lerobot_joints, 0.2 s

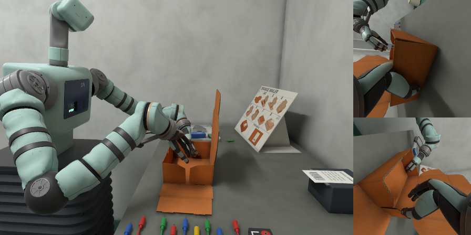R joints 35 38 -16 116 79 -84 -18, 518 -145 96, 52 -1 -86, 21 97 11, 29, tips 13 18 105, 18 60 105, 3 60 105. L joints 45 38 -38 101 74 -63 -34, 545 78 23, 56 -2 -83, 0 100 -2, 6, tips 14 -31 103, 18 -48 104, 3 -49 104. Torso joints 237. Base. Camera 540 -848 368, -8 98 -20, 100 8 0
{"right_j1.pos": 35.1, "right_j2.pos": 37.7, "right_j3.pos": -15.5, "right_j4.pos": 115.9, "right_j5.pos": 79.1, "right_j6.pos": -84.4, "right_j7.pos": -17.6, "right_grip.pos": 36, "right_thumb_x.pos": 12.8, "right_thumb_y.pos": 18.3, "right_thumb_z.pos": 104.8, "right_index_x.pos": 18.1, "right_index_y.pos": 59.6, "right_index_z.pos": 105.5, "right_middle_x.pos": 3.4, "right_middle_y.pos": 59.9, "right_middle_z.pos": 105.5, "left_j1.pos": 44.8, "left_j2.pos": 38.3, "left_j3.pos": -37.7, "left_j4.pos": 101.0, "left_j5.pos": 74.1, "left_j6.pos": -63.3, "left_j7.pos": -34.3, "left_grip.pos": 7, "left_thumb_x.pos": 14.4, "left_thumb_y.pos": -30.7, "left_thumb_z.pos": 102.8, "left_index_x.pos": 17.9, "left_index_y.pos": -48.2, "left_index_z.pos": 103.8, "left_middle_x.pos": 3.3, "left_middle_y.pos": -49.5, "left_middle_z.pos": 104.0, "t1.pos": 237.4, "forward.pos": 0.0, "left.pos": 0.0, "turn_left.pos": 0.0}

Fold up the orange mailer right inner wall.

{"right_j1.pos": 36.7, "right_j2.pos": 41.8, "right_j3.pos": -13.9, "right_j4.pos": 117.2, "right_j5.pos": 84.6, "right_j6.pos": -88.1, "right_j7.pos": -7.4, "right_grip.pos": 43, "right_thumb_x.pos": 12.8, "right_thumb_y.pos": 16.0, "right_thumb_z.pos": 104.7, "right_index_x.pos": 18.1, "right_index_y.pos": 62.8, "right_index_z.pos": 105.4, "right_middle_x.pos": 3.3, "right_middle_y.pos": 62.6, "right_middle_z.pos": 105.5, "left_j1.pos": 44.0, "left_j2.pos": 38.0, "left_j3.pos": -37.6, "left_j4.pos": 100.5, "left_j5.pos": 72.8, "left_j6.pos": -61.8, "left_j7.pos": -36.1, "left_grip.pos": 0, "left_thumb_x.pos": 13.6, "left_thumb_y.pos": -39.6, "left_thumb_z.pos": 99.8, "left_index_x.pos": 17.5, "left_index_y.pos": -43.5, "left_index_z.pos": 102.0, "left_middle_x.pos": 3.4, "left_middle_y.pos": -48.3, "left_middle_z.pos": 103.7, "t1.pos": 237.0, "forward.pos": 0.0, "left.pos": 0.0, "turn_left.pos": 0.0}
